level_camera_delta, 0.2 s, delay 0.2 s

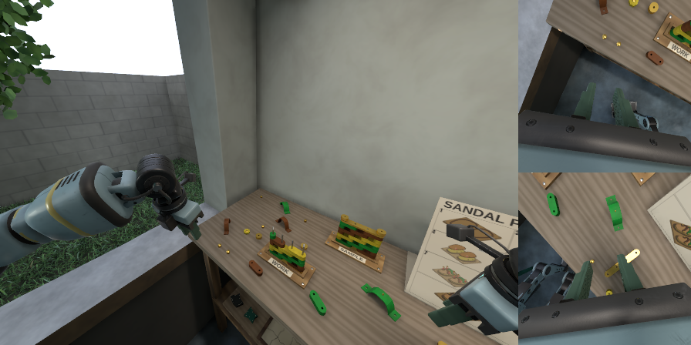R 346 369 177, -10 97 24, 92 0 39, 40. L -189 359 365, 10 97 23, 90 1 -43, 29. Base. Camera 548, 0 43 90, 100 0 0

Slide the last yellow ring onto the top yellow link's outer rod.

R506512480502449502500 L500500500
